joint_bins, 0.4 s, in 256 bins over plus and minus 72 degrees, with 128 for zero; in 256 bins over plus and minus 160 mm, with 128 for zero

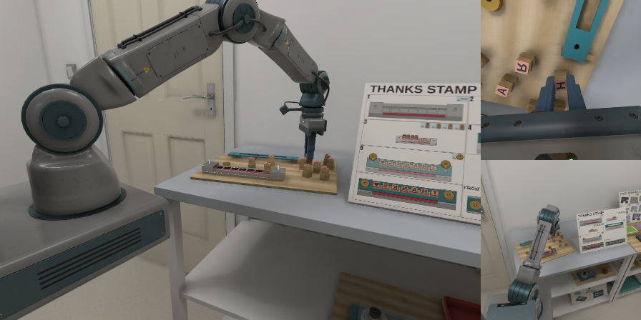R joints 25 55 16 67 -14 61 -140, 682 -186 41, 0 1 -100, 76 66 1, 16. Torso joints 483. Base. Camera -148 -553 276, 76 59 -27, 61 -79 0

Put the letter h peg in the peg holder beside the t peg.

128 122 128 127 130 135 134 29 128 128 128 128
